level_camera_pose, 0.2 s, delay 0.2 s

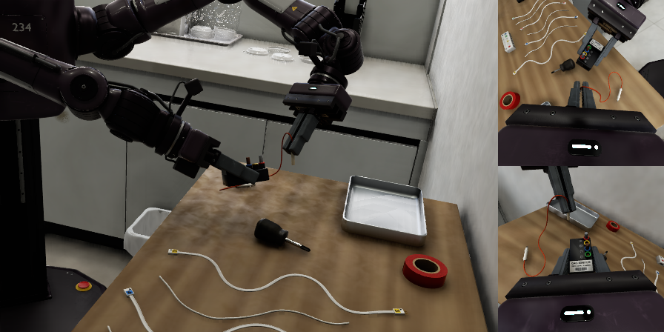R 34 373 821, 91 42 5, 23 -37 -90, 40. L 112 337 878, -39 71 -58, -65 23 72, 4. Camera 454, 4 40 92, 99 -10 0
R509593455591542505523463410040 L528584469461571442435523572004

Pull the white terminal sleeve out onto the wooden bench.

R509593455591542506523463410030 L538593477469570436417512554000
